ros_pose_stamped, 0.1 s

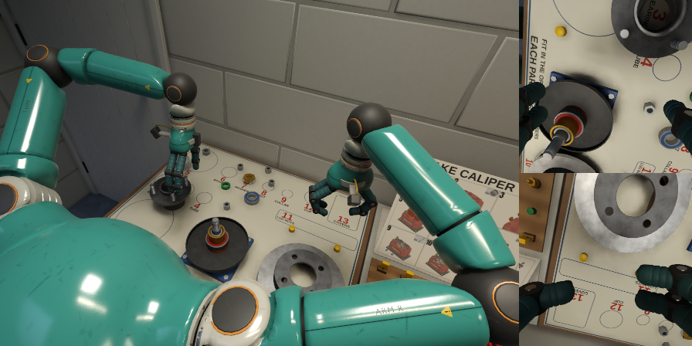R 416 -304 216, -1 0 -100, -33 94 0, 47, tips 0 -33 129, 12 31 130, -12 31 130. L 385 91 181, -16 -3 -99, 97 19 -16, 104, tips 0 61 146, 12 -60 147, -12 -60 147. Base. Camera -46 -302 710, 68 29 -67, 43 -90 5
right_pose: {position: {x: 0.4160, y: -0.3035, z: 0.2156}, orientation: {x: 0.169, y: -0.986, z: -0.001, w: 0.005}}
right_gripper: {position: 0.0470}
right_thumb: {thumb_x: 0.0000, thumb_y: -0.0329, thumb_z: 0.1292}
right_index: {index_x: 0.0115, index_y: 0.0314, index_z: 0.1302}
right_middle: {middle_x: -0.0115, middle_y: 0.0310, middle_z: 0.1304}
left_pose: {position: {x: 0.3852, y: 0.0911, z: 0.1805}, orientation: {x: -0.635, y: -0.768, z: 0.060, w: 0.052}}
left_gripper: {position: 0.1038}
left_thumb: {thumb_x: 0.0000, thumb_y: 0.0610, thumb_z: 0.1459}
left_index: {index_x: 0.0115, index_y: -0.0598, index_z: 0.1469}
left_middle: {middle_x: -0.0115, middle_y: -0.0600, middle_z: 0.1469}
base: {forward: 0.0000, left: 0.0000, turn_left: 0.000}

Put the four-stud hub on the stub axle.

right_pose: {position: {x: 0.4162, y: -0.3035, z: 0.2156}, orientation: {x: 0.169, y: -0.986, z: -0.001, w: 0.005}}
right_gripper: {position: 0.0471}
right_thumb: {thumb_x: 0.0000, thumb_y: -0.0329, thumb_z: 0.1291}
right_index: {index_x: 0.0115, index_y: 0.0310, index_z: 0.1300}
right_middle: {middle_x: -0.0115, middle_y: 0.0304, middle_z: 0.1300}
left_pose: {position: {x: 0.4056, y: 0.1325, z: 0.1778}, orientation: {x: -0.656, y: -0.749, z: 0.070, w: 0.066}}
left_gripper: {position: 0.1048}
left_thumb: {thumb_x: 0.0000, thumb_y: 0.0616, thumb_z: 0.1458}
left_index: {index_x: 0.0115, index_y: -0.0603, index_z: 0.1468}
left_middle: {middle_x: -0.0115, middle_y: -0.0605, middle_z: 0.1468}
base: {forward: -0.0002, left: -0.0001, turn_left: 0.000}
